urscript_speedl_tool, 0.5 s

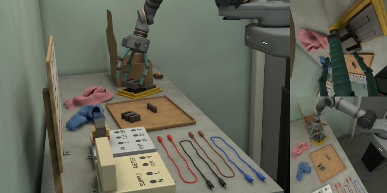R -101 463 1734, -31 90 -29, 66 43 62, 111. Camera 537, -1 30 95, 100 5 0

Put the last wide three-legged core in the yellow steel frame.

speedl(in_tool([-0.001, 0.010, 0.014, -0.04, -0.03, 0.03]), a=5)
rq_move(55)
